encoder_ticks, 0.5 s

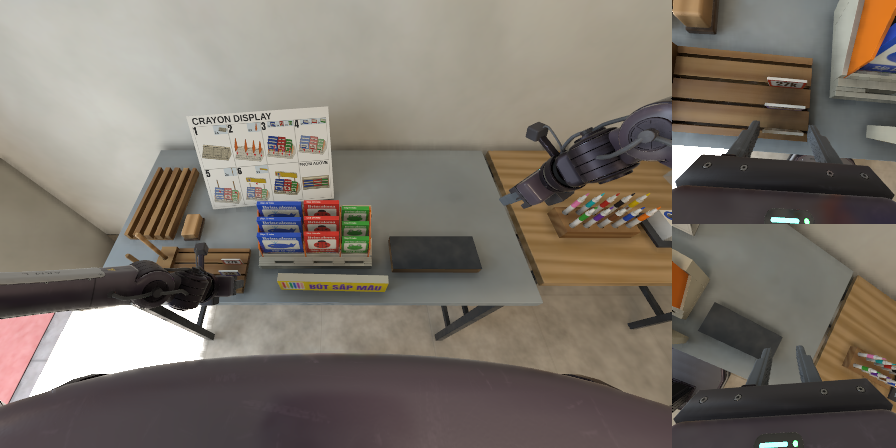R joints 74 80 -77 106 -68 -12 78, 512 -398 291, 38 0 -92, 52 -83 22, 34. L joints 68 67 -125 108 -13 -34 111, 395 305 43, 40 1 -92, 0 -100 -1, 68. Torso joints 877. Base. Head 0 57. Camera 125 0 774, 54 0 -84, 0 -100 0
2893,2960,1176,3253,1278,1906,2940,34,2817,2807,627,3271,1896,1660,3307,68,877,0,0,2048,2049,2699

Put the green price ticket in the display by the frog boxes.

2894,2960,1176,3253,1277,1906,2940,34,2799,2815,650,3271,1893,1667,3298,49,876,0,0,2048,2049,2699
